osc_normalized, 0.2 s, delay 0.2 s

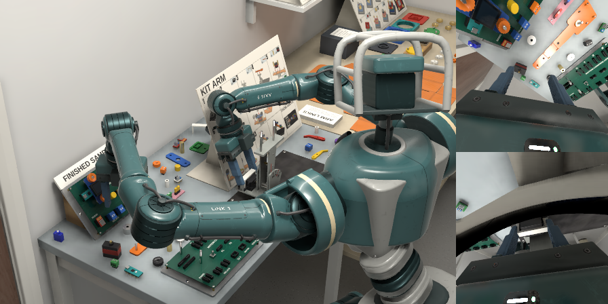R 397 67 873, -36 -12 -92, 31 -95 0, 56. L 425 422 934, 1 0 -100, -70 -71 -1, 71. Base. Camera -752 1075 1935, 65 -53 -54, -63 -77 0

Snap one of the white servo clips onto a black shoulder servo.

[0.000, 0.000, -0.023, 0.000, 0.000, 0.000, 0.18, 0.000, 0.000, 0.000, 0.000, 0.000, 0.000, -0.29, 0.000, 0.000, 0.000]
